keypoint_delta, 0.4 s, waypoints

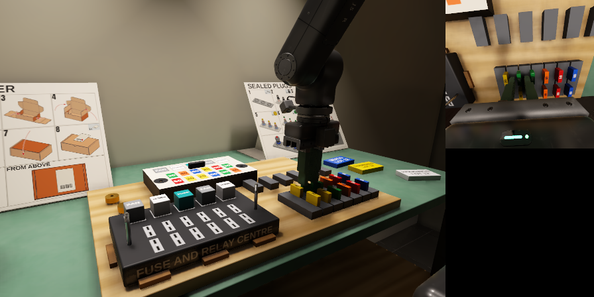R 182 200 530, 0 100 0, 87 0 49, 20. Camera 270, 0 25 97, 100 0 0

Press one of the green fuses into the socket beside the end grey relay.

R499514499501501501501501501
